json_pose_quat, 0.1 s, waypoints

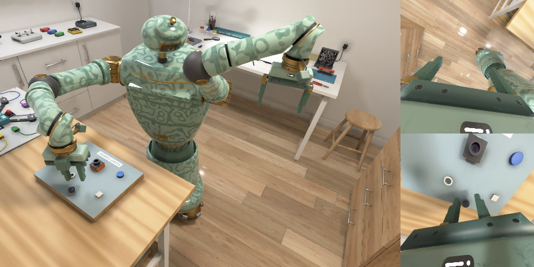R 619 -108 79, -1 0 -100, -31 95 0, 34. L 338 459 328, 0 0 -100, 0 -100 0, 110. Base. Camera 1012 351 694, -76 -14 -63, -26 96 9
{"right": {"position": [0.619, -0.108, 0.079], "rotation": [0.003, 0.154, -0.988, -0.002], "gripper": 0.034}, "left": {"position": [0.338, 0.459, 0.328], "rotation": [0.001, -1.000, 0.000, 0.000], "gripper": 0.110}, "base": [0.000, 0.000, 0.000]}

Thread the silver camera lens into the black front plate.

{"right": {"position": [0.648, -0.110, 0.071], "rotation": [-0.002, 0.294, -0.956, -0.001]}}
